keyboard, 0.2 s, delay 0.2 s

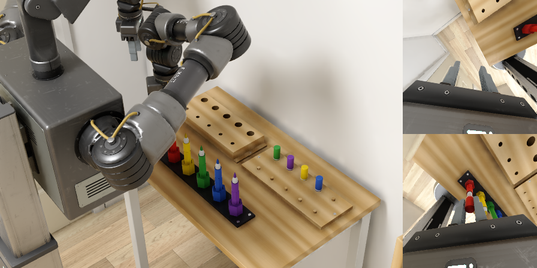R -140 1142 1480, 0 100 0, 99 0 14, 19. L -248 1085 1720, 1 100 0, -11 0 -99, 45. Base. Camera 1316, -3 64 77, 100 5 0

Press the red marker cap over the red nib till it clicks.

R> f12 w1 x10
